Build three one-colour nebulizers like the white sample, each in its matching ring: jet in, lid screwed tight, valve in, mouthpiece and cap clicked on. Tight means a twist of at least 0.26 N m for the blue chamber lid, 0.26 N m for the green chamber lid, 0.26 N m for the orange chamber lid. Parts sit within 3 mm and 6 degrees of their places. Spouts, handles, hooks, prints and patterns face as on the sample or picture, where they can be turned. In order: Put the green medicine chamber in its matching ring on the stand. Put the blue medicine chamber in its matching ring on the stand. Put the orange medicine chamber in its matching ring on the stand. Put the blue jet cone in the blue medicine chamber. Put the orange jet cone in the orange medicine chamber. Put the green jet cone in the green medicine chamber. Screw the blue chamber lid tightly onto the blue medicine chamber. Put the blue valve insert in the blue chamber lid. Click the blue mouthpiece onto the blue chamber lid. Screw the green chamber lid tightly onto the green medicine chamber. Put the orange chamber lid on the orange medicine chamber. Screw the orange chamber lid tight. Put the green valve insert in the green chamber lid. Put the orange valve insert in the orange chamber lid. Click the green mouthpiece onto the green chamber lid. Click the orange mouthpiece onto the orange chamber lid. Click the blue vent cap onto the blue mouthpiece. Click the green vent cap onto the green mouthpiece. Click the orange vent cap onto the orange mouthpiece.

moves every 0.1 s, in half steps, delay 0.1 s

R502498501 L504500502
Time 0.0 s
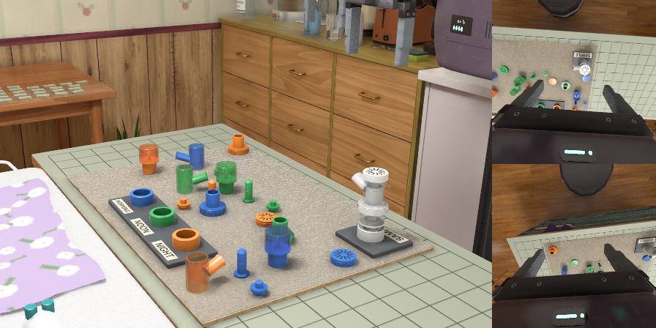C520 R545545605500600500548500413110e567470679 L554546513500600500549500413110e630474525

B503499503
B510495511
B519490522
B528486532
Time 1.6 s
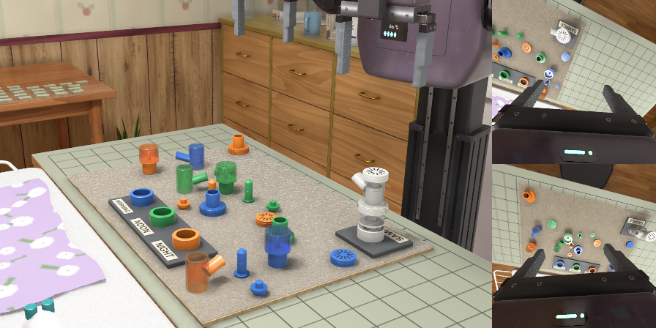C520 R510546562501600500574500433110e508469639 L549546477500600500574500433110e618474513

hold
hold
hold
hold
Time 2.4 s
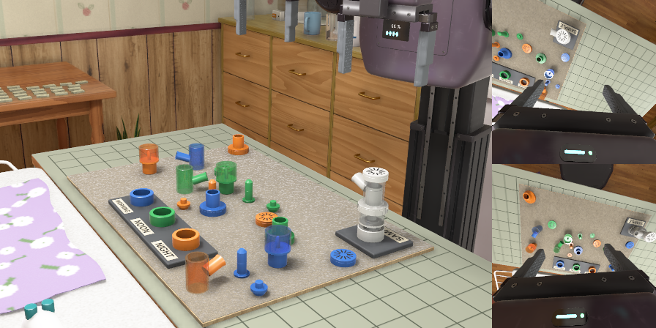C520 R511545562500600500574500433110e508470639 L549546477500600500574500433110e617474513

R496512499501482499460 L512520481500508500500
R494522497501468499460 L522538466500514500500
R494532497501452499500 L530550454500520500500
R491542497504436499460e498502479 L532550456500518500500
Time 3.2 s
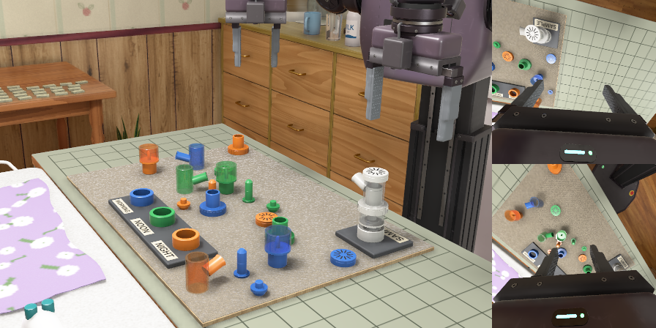C520 R506560560500600505600500501058e505472633 L556560465500600500561500421110e621480506

R482552499504418501500
R482552496504420501500e484522468
R483552495504420504500e481526471
R483552495503418506500e478532476
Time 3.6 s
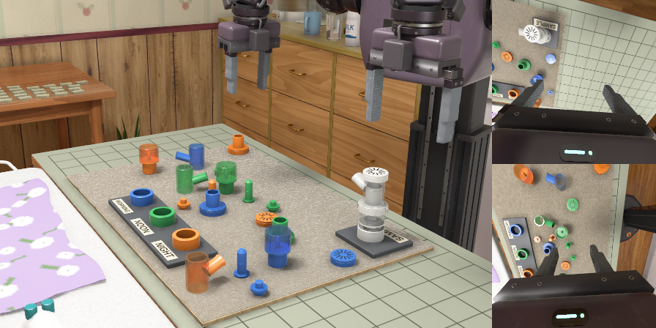C520 R502572559495600507581499559058e502476627 L557561465500600500561500421110e622480506

R483552495501418504500e474536481
R482552496501418504500e474536486
R482552496501418504500e473540491
R483552495500420506500e467550496
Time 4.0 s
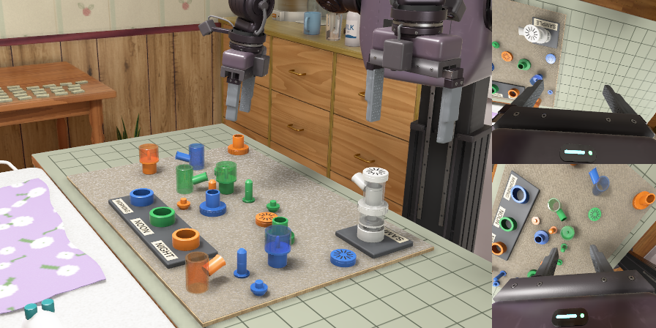C520 R498584558488599504530500595058e497483623 L556561465500600500561500421110e622480506

R484550493500420506500e469546503
R486548495499426504500e473546505
R487546493499434504500e473548508
R490540496499448504500e479544505
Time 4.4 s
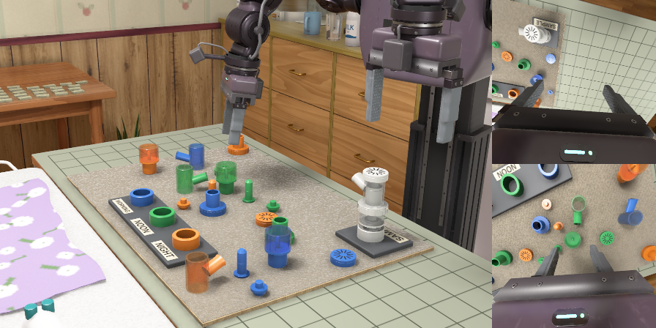C520 R494595556485599496473500596058e490493624 L556561465500600500561500421110e622480506

R494530497499464501500e487530502
R499518499499480501500
R500510500499492501500
R501504501
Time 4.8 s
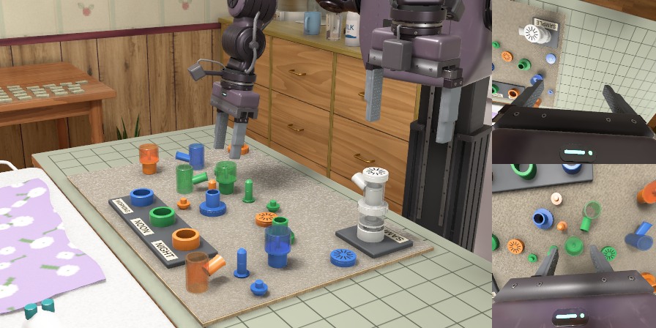C520 R493602555485599492451500587058e487500625 L556561465500600500561500421110e622480506

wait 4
R503498503 L503498503
L504498504
R503496503
hold
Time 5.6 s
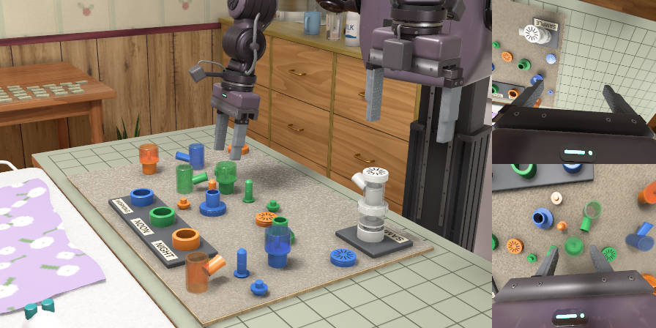C520 R493602555485598492451500587058e487500626 L557561465500600500561500421110e622480506

hold
R500506500
R500514500
R500526500e493524490
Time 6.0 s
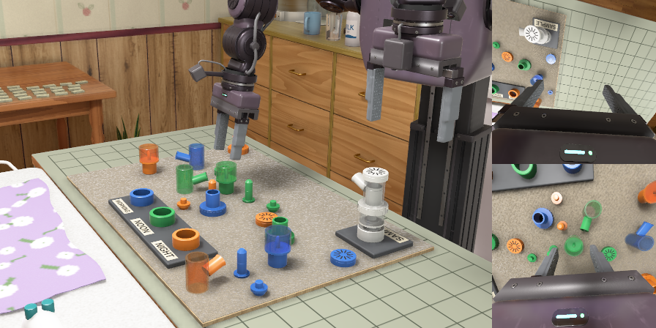C520 R493602555485598492451500587058e487500625 L557560465500600500561500421110e622480506

R500534500e487540493
R500536500e487546493
R499532501e490542493
R501522501
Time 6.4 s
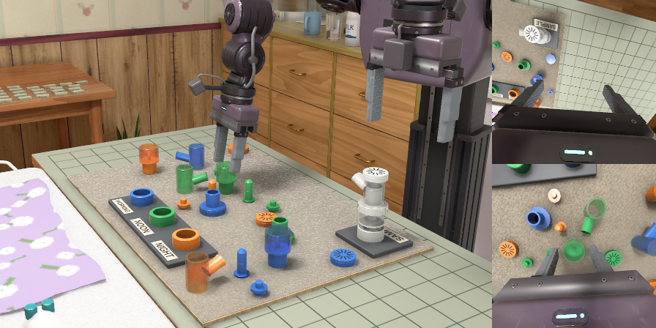C520 R492609555485599492451500587058e485507624 L557561465500600500561500421110e622480506

R503514503
hold
R503500500
R503498500500500500480
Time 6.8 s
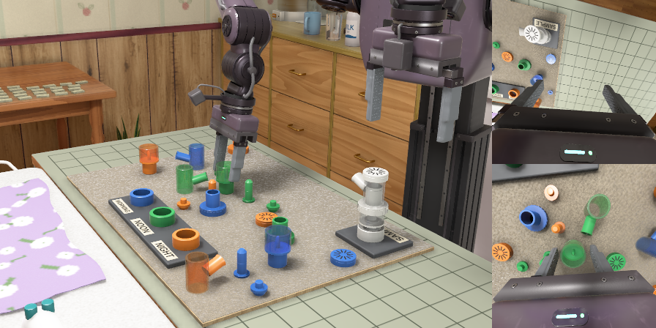C520 R492613555485598492451500587058e484511624 L557561465500600500561500421110e622480506

hold
hold
hold
hold
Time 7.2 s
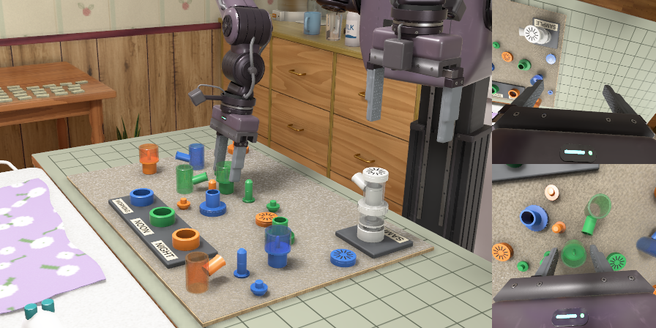C520 R492613555485599492451500587052e484511624 L557561465500600500561500421110e622480506

hold
R501498501500500500496
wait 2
R501490501
R501480501
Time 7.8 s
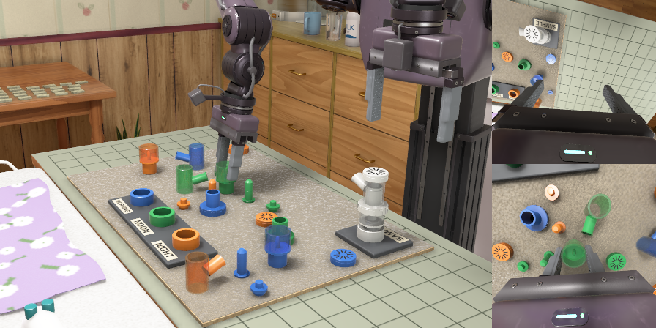C520 R492613555485599492451500587040e484511624 L557561465500600500561500421110e622480506

R499464499
R496450496
R488436483
R480432466
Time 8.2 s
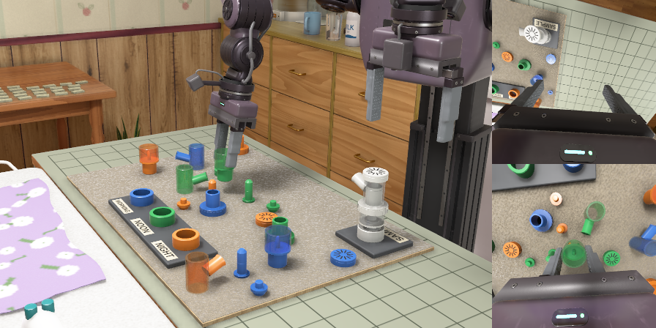C520 R491604554485599492451500587040e485508626 L557561465500600500561500421110e622480506

R465448444
R454470427
R446494417e521502423
R443508412e527510415
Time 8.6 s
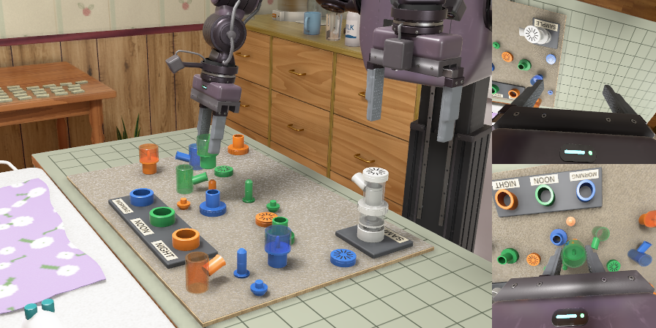C520 R482595540485599492451500587040e487504618 L557561465500600500561500421110e622480506

R441512412e532522409
R443514415e539534405
R452516429e542536413
R464518445
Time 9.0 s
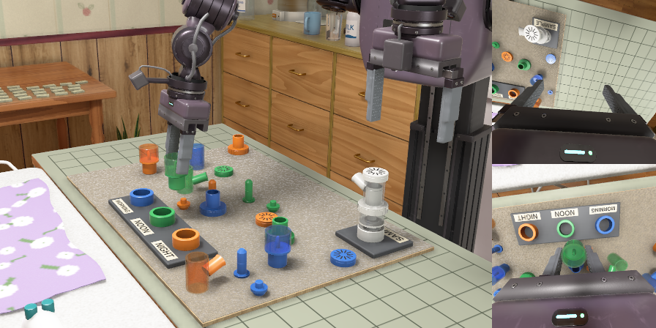C520 R470598521486599492451500587040e494508599 L557561465500600500561500421110e622480506

R478516471
R491512489
hold
hold
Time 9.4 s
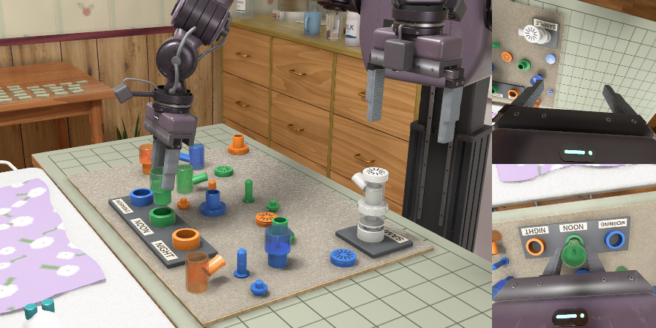C520 R465601514485599492451500587040e500513590 L557561465500600500561500421110e623480506

hold
hold
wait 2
R503500506
hold
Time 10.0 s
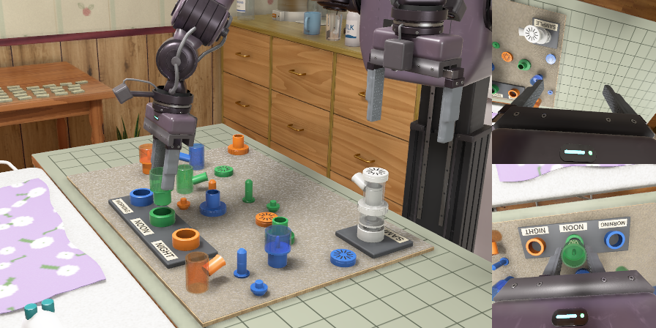C520 R465601515485599492451500587040e500513590 L557561465500600500561500421110e622480506

hold
R501498504
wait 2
R501504504
R500508503
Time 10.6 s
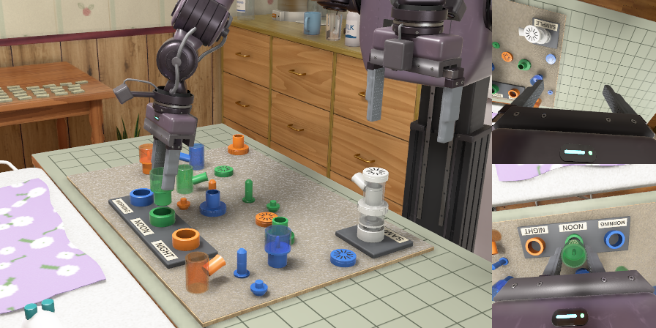C520 R466602515485599492451500587040e499513590 L557561465500600500561500421110e622480506

R499514504
R500518503
R500518503
R501516504
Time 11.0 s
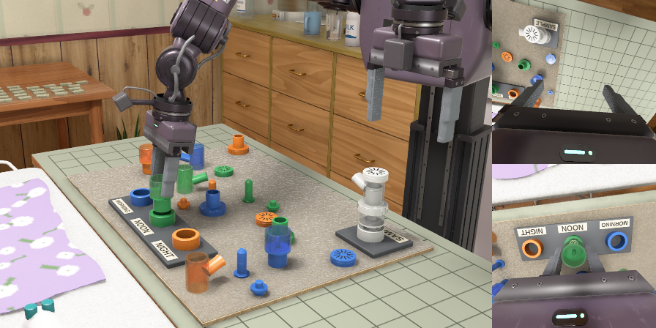C520 R465605515485599492451500587040e500515589 L557561465500600500561500421110e622480506

R501520504
R503522503
R503516503
R501508504
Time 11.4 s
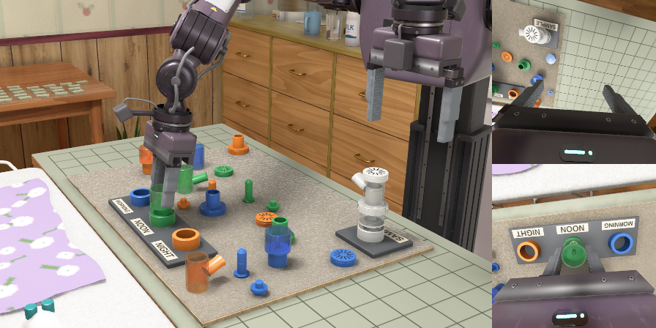C520 R465610515485599492451500587040e500518589 L557561465500600500561500421110e622480506

R501504504
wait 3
R501500504500500500514
hold
hold
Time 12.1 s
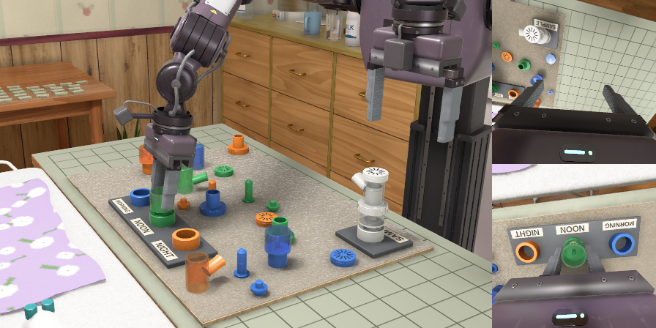C520 R465611515485599492451500587040e500518588 L557561465500600500561500421110e622480506

hold
hold
hold
R503494503
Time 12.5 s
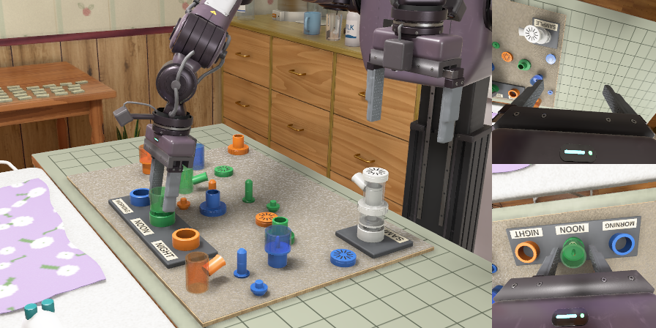C520 R465611515485599492451500587054e500518588 L557561465500600500561500421110e622480506

R503488503
R503476503
R503460503
R513452498499498501504
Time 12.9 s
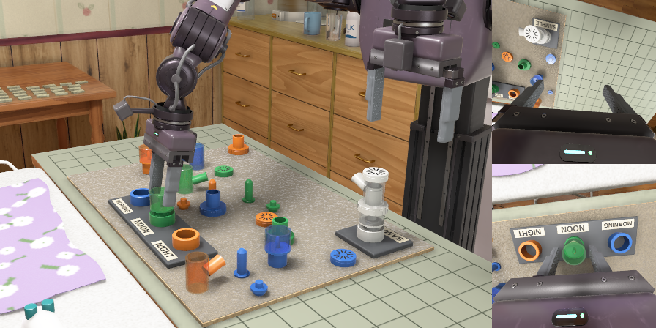C520 R465607515485599492451500587054e500517589 L557561465500600500561500421110e622480506

R527454487496494504500
R546464472494490509500
R569478458493486513500
R584492448492484514500
